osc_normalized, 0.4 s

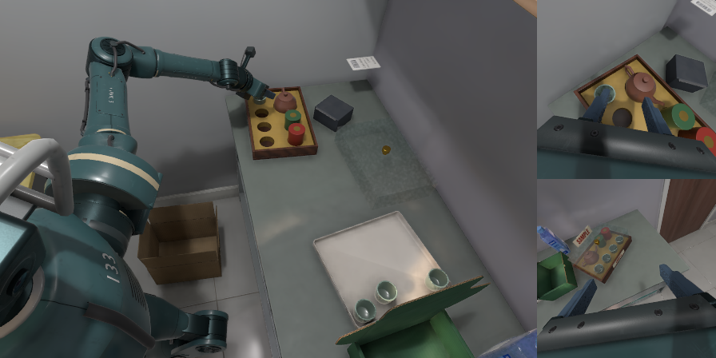R 455 -351 933, 77 2 -63, 3 -100 1, 110. L 274 798 764, 45 57 -69, 79 -62 0, 57. Base. Camera 333 -112 1479, -2 61 -79, 100 7 2

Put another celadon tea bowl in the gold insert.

[0.000, 0.000, 0.000, 0.000, 0.000, 0.000, -1.00, 0.231, -0.553, 0.128, -0.016, 0.022, -0.265, -0.11, 0.000, 0.000, 0.000]
